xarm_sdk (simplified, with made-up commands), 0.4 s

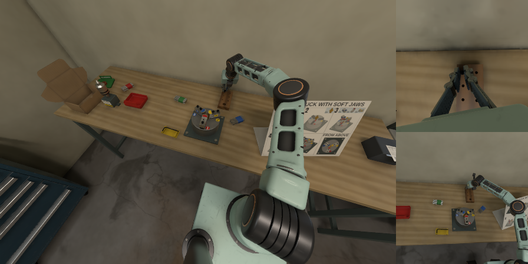R 781 207 899, 41 10 -90, 26 -97 1, 12. Base. Camera -13 156 1516, 52 17 -84, 31 -95 0
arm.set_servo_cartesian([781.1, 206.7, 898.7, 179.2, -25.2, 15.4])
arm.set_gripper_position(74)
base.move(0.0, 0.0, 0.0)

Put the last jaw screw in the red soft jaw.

arm.set_servo_cartesian([781.3, 206.6, 919.7, 179.2, -25.3, 15.4])
arm.set_gripper_position(2)
base.move(0.0, 0.1, 0.0)
